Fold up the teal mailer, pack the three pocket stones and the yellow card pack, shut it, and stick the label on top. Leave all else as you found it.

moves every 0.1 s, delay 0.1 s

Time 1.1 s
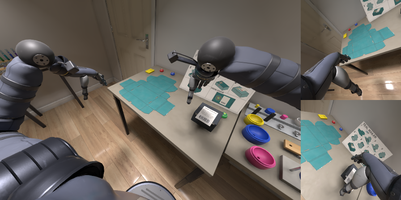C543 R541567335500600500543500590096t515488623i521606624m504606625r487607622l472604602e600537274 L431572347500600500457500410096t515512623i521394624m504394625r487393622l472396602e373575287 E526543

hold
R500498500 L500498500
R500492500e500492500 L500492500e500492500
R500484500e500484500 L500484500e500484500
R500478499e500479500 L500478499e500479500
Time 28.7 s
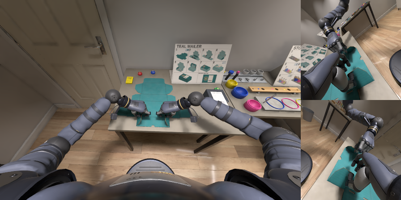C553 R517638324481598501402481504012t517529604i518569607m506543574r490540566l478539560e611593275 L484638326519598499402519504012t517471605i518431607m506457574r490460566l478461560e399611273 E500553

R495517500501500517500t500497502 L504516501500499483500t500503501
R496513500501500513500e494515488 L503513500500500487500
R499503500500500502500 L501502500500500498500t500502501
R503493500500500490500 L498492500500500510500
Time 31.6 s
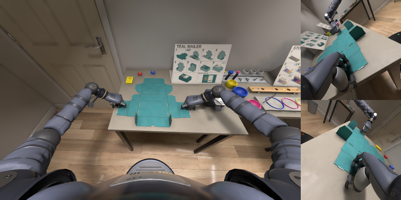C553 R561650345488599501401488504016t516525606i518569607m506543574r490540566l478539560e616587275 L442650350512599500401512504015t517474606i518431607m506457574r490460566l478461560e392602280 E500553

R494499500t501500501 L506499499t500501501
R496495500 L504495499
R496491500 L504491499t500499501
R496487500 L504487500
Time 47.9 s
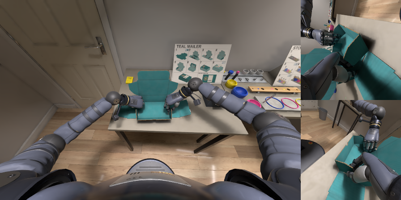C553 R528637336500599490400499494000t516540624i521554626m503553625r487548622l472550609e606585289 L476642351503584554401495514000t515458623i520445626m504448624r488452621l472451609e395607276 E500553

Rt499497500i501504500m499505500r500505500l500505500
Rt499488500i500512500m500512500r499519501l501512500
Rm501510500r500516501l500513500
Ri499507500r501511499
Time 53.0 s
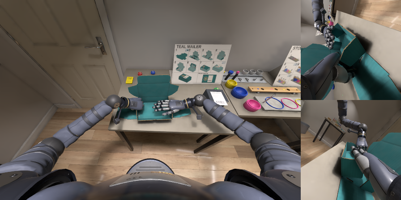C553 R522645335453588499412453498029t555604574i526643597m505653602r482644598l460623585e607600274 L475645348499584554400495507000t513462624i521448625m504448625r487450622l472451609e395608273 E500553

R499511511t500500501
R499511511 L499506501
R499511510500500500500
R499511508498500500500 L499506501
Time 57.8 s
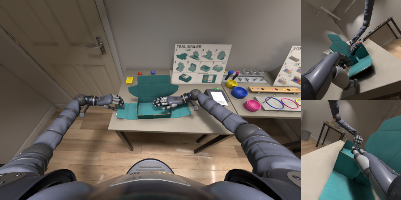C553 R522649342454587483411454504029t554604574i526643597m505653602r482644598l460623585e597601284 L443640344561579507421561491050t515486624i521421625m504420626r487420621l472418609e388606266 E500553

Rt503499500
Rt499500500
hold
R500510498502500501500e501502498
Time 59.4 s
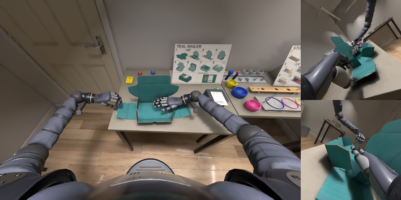C553 R522650343454588491412453500029t556604574i526643597m505653602r482644598l460623585e599601282 L442631344560580508420560492032t515477624i521430625m504430625r487430621l472429609e385604265 E500553

L517480500509500513500t500498500i500503500m500503500
L525488500510500515500m500505500
L530494500511500515500t500501500i500501500m501500500e496492505
L531498500511500514500t500495499i500503499m500501499e499494508
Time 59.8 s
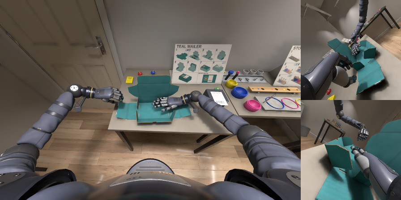C553 R522650343454588491412453500029t556604574i526643597m505653602r482644598l460623585e599601283 L448623344544588519411545499026t515473624i521433625m504432625r487433621l472430609e381600265 E500553

R501506499 L530498500511500514500t500499500i500501500m500501500
L531499500511500514500t500497500i500502500
L531500501511499514500t501494499i500503500m500502500
L530503501511499514500t500502500i500499500m500499500
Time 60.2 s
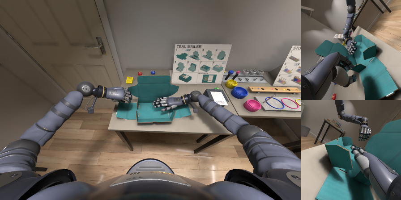C553 R522650343454588491412453500029t556604574i526643597m505653602r482644598l460623585e599601283 L460622344525591534403524505023t515472624i521434625m504433625r487433621l472430609e381598269 E500553

L529507502511500514500t500503501m500501500
L524515503511500515500
L519521504510500514500m500501500
L512525504506500508500
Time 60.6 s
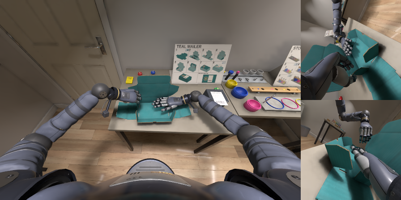C553 R522650343454588491412453500029t556604574i526643597m505653602r482644598l460623585e599601283 L470624345508588546400505506023t515472624i521434625m504433625r487433621l472430609e388601276 E500553

L507527504502500503500
L503529503
L502528502t500497500i500503500m500503500r500503500l500504500
L501522501t500495499i500501500m500501500
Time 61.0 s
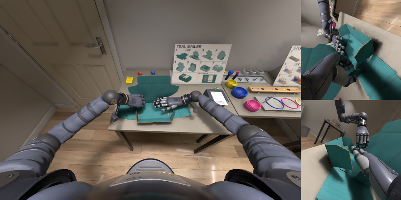C553 R522650343454588491412453500029t556604574i526643597m505653602r482644598l460623585e599601282 L475636347498585553400494506024t515473625i521434625m504434625r487433621l472430609e392605276 E500553

L500515501t500497500i500502500m500502500
L500508501t500497499
Lt500493498i500504499m500502499
Lt500499500i500501500m501500500
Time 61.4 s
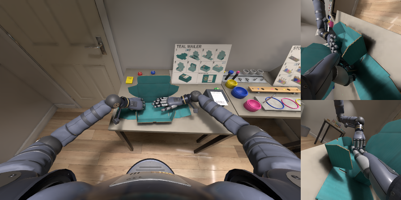C553 R522650343454588491412453500029t556604574i526643597m505653602r482644598l460623585e599601282 L475643347498585553400494506018t515469624i521435625m504436625r487436621l472434609e393607274 E500553

Lt500496500i500502500m500501500r500505500l501504500
Lt500500501i500503501m500503501r500504500l501505500
Lt500498501m500504501r500505500
Lt500498500i500505500m500505500r500505500l500504500
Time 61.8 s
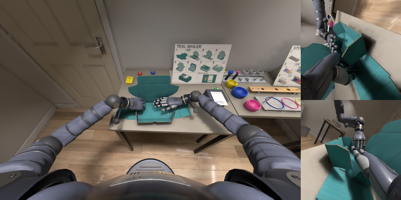C553 R522650343454588491412453500029t556604574i526643597m505653602r482644598l460623585e599601282 L475643347498585553400494506013t515466624i521438625m504437625r487438621l472436609e393607274 E500553

Lt500497500i500506500m500506500l500504500
Lt500496500i500506500m500506500r500505500l500504500
Li500506500m500505500r500505500l500504500
Lt500496500i500505500m500505500r500505500l500504500
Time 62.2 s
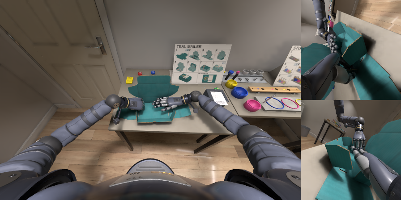C553 R522650343454588491412453500029t556604574i526643597m505653602r482644598l460623585e599601282 L475643347498585553400494506003t515463624i521445626m504444626r487444621l473442609e393607274 E500553

Lt500497499i500503499m500501499r500506500l500506500
Lt501492497i500504498m500501499
Lt501487495i499506497m500502498r501502499
Lt501485495i500504498r501503499
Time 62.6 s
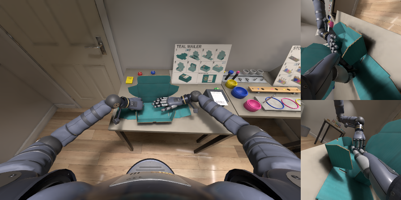C553 R522650343454588491412453500029t556604574i526643597m505653602r482644598l460623585e599601283 L475643347498585553400494506000t515463625i521448626m504447625r487450622l472448609e393607274 E500553

Lt501484495i500505498m500504499r501502499l500502500
Lr500501499
Lt501485495m500503499r500502499
Lm500502499
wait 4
L500502501
hold
hold
R501502499 L500504500
R501496499 L500506500
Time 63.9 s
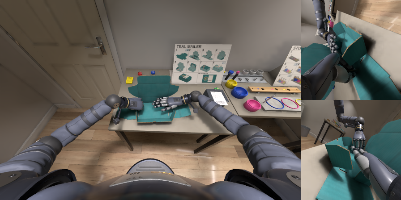C553 R522650343454588491412453500029t556604574i526643597m505653602r482644598l460623585e599601283 L475643347498585553400494506000t515462625i521449626m504449625r487450622l472451609e393607274 E500553

R500485500
R501473500
R504465498501500500500
R507464496503501500500
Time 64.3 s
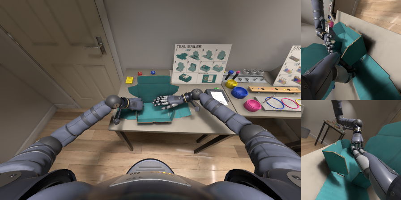C553 R522644342454588489411453501029t556604574i526643597m505653602r482644598l460623585e601599282 L475643347499584553400495506000t515463625i521450626m504449625r487451622l472451609e393607274 E500553

R512465493504501500500e523483490
R516468489504500499500e525481487
R519471487505500499500e525482484
R519474487504500500500e522484482
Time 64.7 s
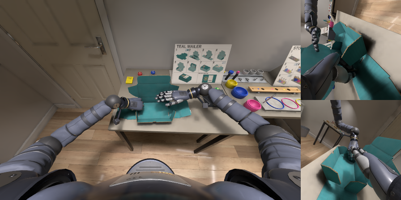C553 R527629339455589495411454499029t556604574i526643597m505653602r482644598l460623585e610592278 L475643347499584553400495506000t515463625i521450626m504449625r487451622l472451609e393607274 E500553

R513484492502500500500 Lt503484495
hold
R500501501500500500500
hold
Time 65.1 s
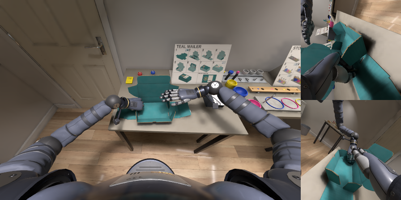C553 R532622335455589499411455497029t556604574i526643597m505653602r482644598l460623585e616587274 L475644347499584554400494506000t515463625i521450626m504449625r487451622l472451609e393607274 E500553

hold
Rt510492505i499496506m500498503
Rt522468521i498485515m500487512r501495506l501499501
Rt514438538i496476520m499474518r503485514l503495506
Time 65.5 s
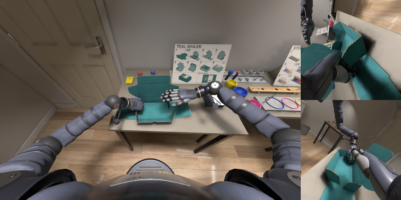C553 R532622335455589499411455497032t561600577i526641600m505652603r482644598l460623585e616587273 L475644347499584554400494506000t515463625i521450626m504449625r487451622l472451609e393607274 E500553

Rt481415545i496469521m499465517r504470520l507489512
Rt442414530m500471511r504477515l509487512
Rt446442512i498486507m500481506r502485508l508487510
Rt470471499m500489502r501489504
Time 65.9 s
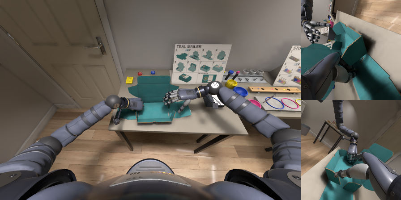C553 R532622335455589499411455497090t538507626i522609623m504614624r487617618l468611598e616587273 L475644347499584553400495506000t515463625i521450626m504449625r487451622l472451609e393607274 E500553

Rt491488497m500494501l502495503
R500501500t494503500i500496501m500493500r501490502l501496503
R500504498500500499500t494514501i500488501m500487500r500486501l502491505
R500507496500500497500t496516501i500485501m500488500r500487500
